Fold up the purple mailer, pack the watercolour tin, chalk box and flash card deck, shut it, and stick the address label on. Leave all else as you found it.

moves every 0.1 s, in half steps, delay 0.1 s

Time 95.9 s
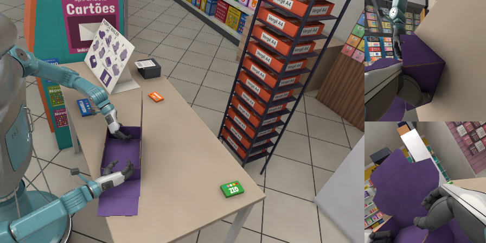C540 R466710422517517597597480487034t518522625i521571625m504571625e374719344 L463724475568572515482497598005t510464623i520445623m504443623e380696542

L505512505i500505498
Lt505487497i500507498m501503500
Rm499499500
hold
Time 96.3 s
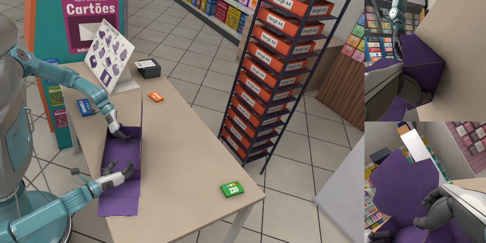C540 R466710422517517597597480486035t518521625i521571625m504571625e373720344 L463723475568571515482497598005t512464623i521445624m504443624e380696542

L503516506
Rt494497500 L503514506t505478491i499513494m500506497
Rt494497499 Lt507469484i498520490m500510494
L505512505t507468484
Rt494498499 Lt507468484i498521490m500511495
Lt507468484
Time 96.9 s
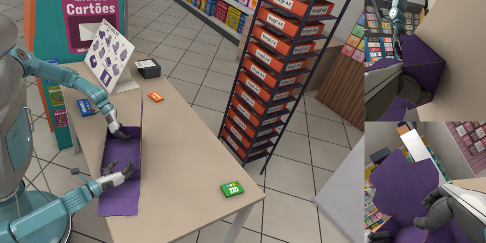C540 R466710422517517597597480486034t518522624i521571625m504571625e373720344 L463723475569571515482497598003t512463623i522445624m504444624e379696542

hold
hold
Rt493496500 L505520505t507469485i500519490m501510495
L505530505t507473488i500517492m501509496
Rm498498499 L505538505t506475489i500515493m500508496
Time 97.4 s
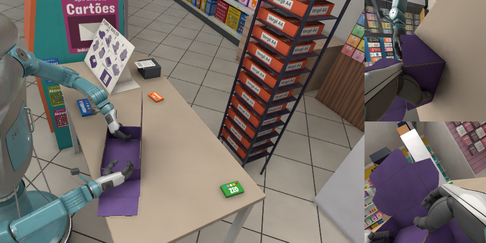C540 R466710422517517597597480486034t518523624i521571625m504571625e373720344 L463723475569571515482497598003t511463623i520446624m504444624e379696542

L503544507t507477490i500514494m500507497
Rt494495500 L505544507t507478492i502513495m500506498
Rt494495500 Li500512495
L503544507t507479492m501505498
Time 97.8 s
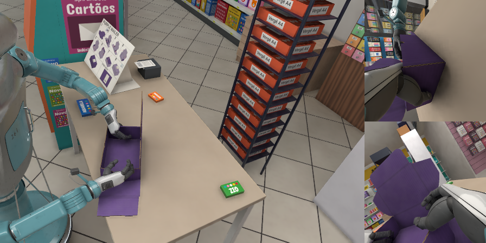C540 R466710422517517597597480487034t518522624i521571625m504571625e374719344 L463723475568572515482497598004t510464623i520446624m504445624e379696542

Rm499498500 Li500511496
Lt507480493
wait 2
Rm500498500 L503546507t506484495i499507497m500503499
Lt506488496i499505497m500502499
L503548507t506490497i499504498m500501499
Lt506491498i500503499m500501500
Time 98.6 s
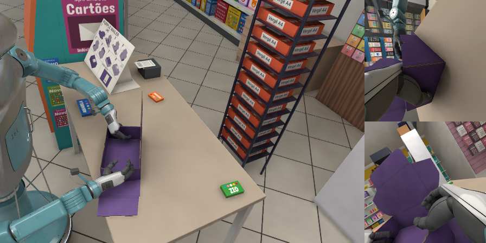C540 R466710422517517597597480487034t518522625i521571625m504572625e374719344 L463724475568572515482497598004t510465623i521446624m505445624e379697542

Lt505492499i500502500
Lt505493499
Lt505493499m499500500
Lt505494499i500502500
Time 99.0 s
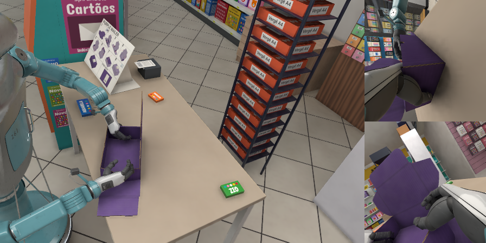C540 R466710422517517597597480487034t518522625i521571625m504572625e374719344 L463724475567573515482497598006t511466624i521446625m505444625e380696542

hold
Rm499498500 L506538509t502497499i500501499
L506526509t499500500i500500499m501500500
L506514509502502491500t499501500i500499500m501499500
Rm498498499 L508502509500504490500t499502500i500499500m500498500
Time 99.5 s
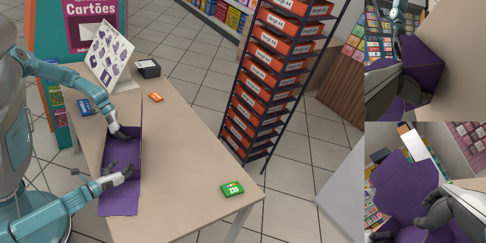C540 R466710422517517597597480487035t518522625i521571625m504572626e373720344 L463724475566574515482497598007t512466624i521445625m504444625e380696542

L511494506495510487500t500502500i500498500m500498500
Rm498498499 L513490506492516487500t500503500i500498500m500497500
L513492506492516489500i500498500m500497500
Li500499499
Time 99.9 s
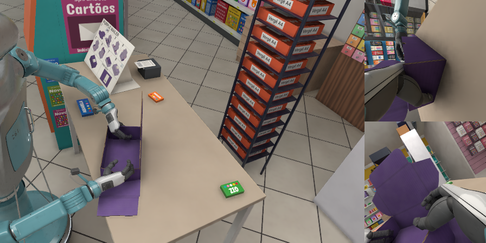C540 R466710422517517597597480486035t518521625i521571625m504571625e373720344 L464722475571570509488499599013t511469624i521441625m504441625e379694544

Rt494497499 Lm500499500
Rt494498499
Rm499499500
Lt504496500i499498500m500502500
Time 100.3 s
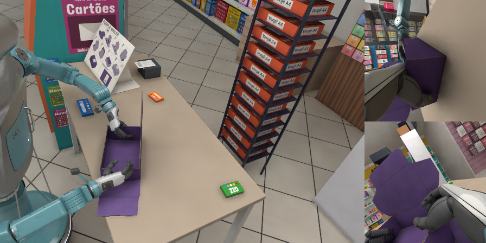C540 R466710422517517597597480486034t518522624i521571625m504571625e373720344 L465721475573568505492502600016t511470624i521439625m504439625e379693546

Lt504494500m500504500
Rt493496500 Lt503494500i500498500m500504500
Rm499500501 Lt501499500m500501500
Lt502487496i500507498m500504498
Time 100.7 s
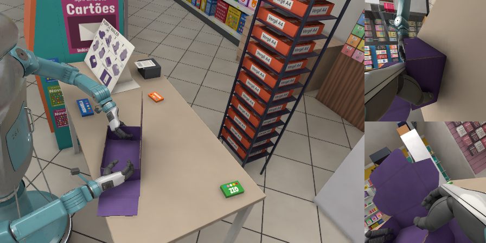C540 R466710422517517597597480486034t518522624i521571625m504571625e373720344 L465721475573568505492502600013t514467625i521437625m504440626e379693546

Lt504474489i499516495m500508496
Rm498499500 Lt505465483i499521492m500512494
Lt505468483i499515493
Rt494497500 L502504498t505467483i500515493m501511495
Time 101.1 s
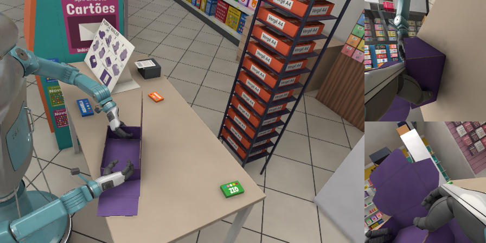C540 R466710422517517597597480486035t518522624i521571625m504572626e373720344 L465721476573568506491501600004t514462623i520444623m504443624e379693546

hold
Rm499499499
hold
hold
L500514498t503473487i497511495m500509496
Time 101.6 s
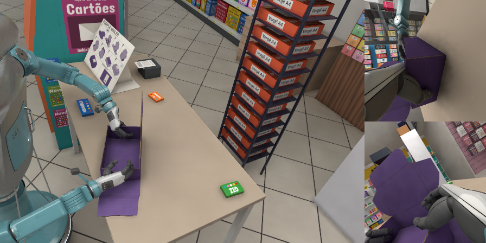C540 R466710423517517597597480486035t518522625i521571625m504571625e373720344 L465721476573568506491501600003t515462623i523444623m505444624e379693546

L500524498t502477490i497509497m500507497
L500534498t502479491i498507497m500506497
L502540498t503481493i500507498m500505498
L502542500t504482493i500505498m500504498
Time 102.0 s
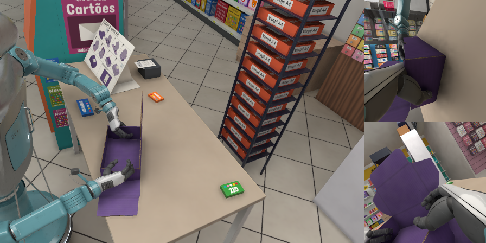C540 R466710423517517597597480487034t518522625i521571625m504572625e373719344 L465721475573568506490502600004t513463623i520445623m504444624e379693545

Lt504483494
Li500504499
Lt504484495m500503499
Rt493495500 Li500503499
Lt505485495
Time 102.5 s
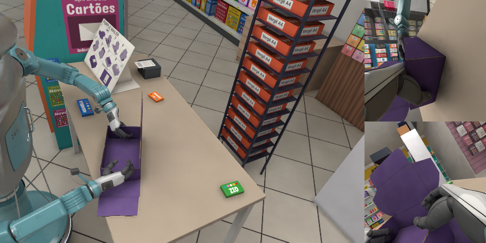C540 R466710423517517597597480487034t518523625i521571625m504572625e374719344 L465722475572570506490502600005t512464624i521445623m504444624e379693545

Rm498498500
L502540502t505487496i500501499m500502499
L503542504t505489497
Rm499498500 L503546506t504490497i501500500m500501499
L503548506t504491498m500501500
L503548507i500499501
L503548507t504492498
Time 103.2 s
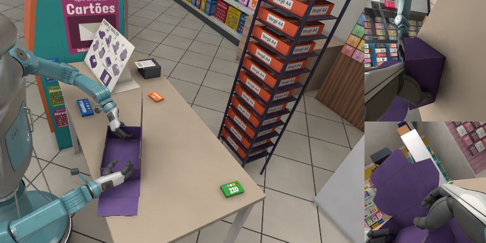C540 R466710422517517597597480487035t518522625i521571625m504572626e374719344 L465722475571570506490502599006t511464624i521444623m504444624e379693545

hold
hold
Rt494492499i500504500m499502499 L505536505502502491500t505487496i500503499m500503499
R499520506t493491499 L505524505503500493500t505483494i500506497m500504498
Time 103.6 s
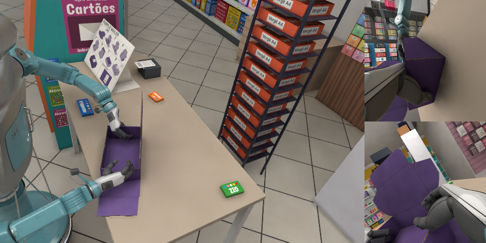C540 R466710422517517597597480487035t518522625i521571625m504572626e374719344 L465722475570571506490502599007t511464624i521443624m504443625e380693545

Rt493491499m499503500 L505512503503500493500t505483494
R498518509t493491499 L506502501503500493500t505483494i500506498m501505498
Ri500501500m499503500 L506500499501500494500
Rm499502500
